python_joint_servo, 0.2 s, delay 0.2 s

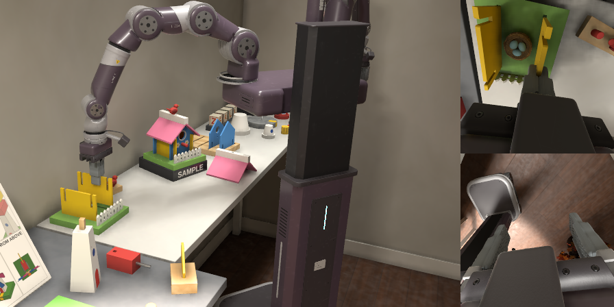R joints 62 11 24 125 0 20 -62, 191 -434 296, 1 -1 -100, 0 -100 1, 94. L joints 85 60 22 73 1 25 -48, 101 634 109, 1 0 -100, 62 -79 0, 5. Torso joints 852. Base. Camera -1333 1049 734, 80 -49 -34, -51 -86 4
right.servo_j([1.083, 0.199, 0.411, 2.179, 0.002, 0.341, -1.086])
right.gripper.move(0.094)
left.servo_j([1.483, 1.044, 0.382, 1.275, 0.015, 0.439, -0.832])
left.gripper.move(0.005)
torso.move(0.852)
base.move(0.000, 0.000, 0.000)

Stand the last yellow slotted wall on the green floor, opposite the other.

left.servo_j([1.490, 1.048, 0.395, 1.278, 0.064, 0.401, -0.876])
left.gripper.move(0.000)
